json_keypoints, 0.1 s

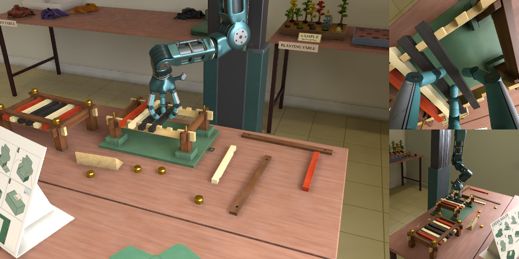R 174 -174 856, 0 1 -100, 87 49 1, 38, tips 0 -28 153, 23 13 152, -24 14 153. Base. Camera 1303 400 1466, -82 -33 -47, -37 93 0
{"arm": {"points": [173.7, -175.7, 976.0, 148.4, -188.6, 855.8, 198.9, -160.0, 856.1], "thumb": [0.0, -27.5, 152.7], "index": [23.2, 13.4, 152.2], "middle": [-23.9, 13.8, 152.6]}, "base": [0.0, 0.0, 0.000]}

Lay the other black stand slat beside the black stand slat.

{"arm": {"points": [174.2, -175.7, 983.4, 148.9, -188.7, 863.3, 199.3, -159.9, 863.6], "thumb": [0.0, -27.3, 152.7], "index": [22.7, 13.1, 152.2], "middle": [-23.8, 13.5, 152.7]}, "base": [-0.1, 0.0, 0.000]}
